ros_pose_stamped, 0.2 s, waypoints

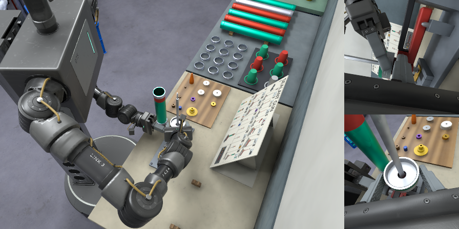R 446 -41 110, -6 82 -57, 100 8 1, 73. L 400 -55 79, 90 -43 0, 0 0 -100, 0. Base. Camera 472 -694 1109, -4 58 -82, 100 4 -2
right_pose: {position: {x: 0.4461, y: -0.0407, z: 0.1099}, orientation: {x: -0.600, y: -0.652, z: -0.319, w: 0.337}}
right_gripper: {position: 0.0728}
left_pose: {position: {x: 0.4002, y: -0.0554, z: 0.0795}, orientation: {x: -0.379, y: 0.598, z: -0.597, w: 0.379}}
left_gripper: {position: 0.0000}
base: {forward: 0.0000, left: 0.0000, turn_left: 0.000}

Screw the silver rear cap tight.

right_pose: {position: {x: 0.4486, y: -0.0394, z: 0.1107}, orientation: {x: -0.423, y: -0.780, z: -0.221, w: 0.406}}
left_pose: {position: {x: 0.4009, y: -0.0551, z: 0.0792}, orientation: {x: -0.379, y: 0.598, z: -0.597, w: 0.378}}
